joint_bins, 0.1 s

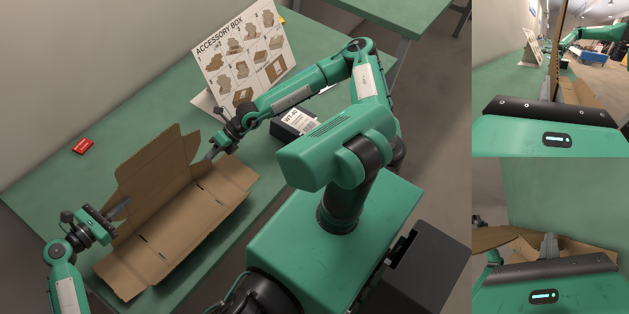R joints 83 58 -109 115 -88 20 -133, 547 -138 897, 29 71 -64, 13 -69 -71, 0. L joints 31 45 -32 98 138 -63 -78, 562 156 1017, -2 -100 0, -100 2 -1, 3. Torso joints 638. Base. Camera -56 426 2017, 38 -46 -80, -77 -64 0

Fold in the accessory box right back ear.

121 130 135 135 85 133 163 0 128 128 128 128 128 128 128 0 128 128 128 128
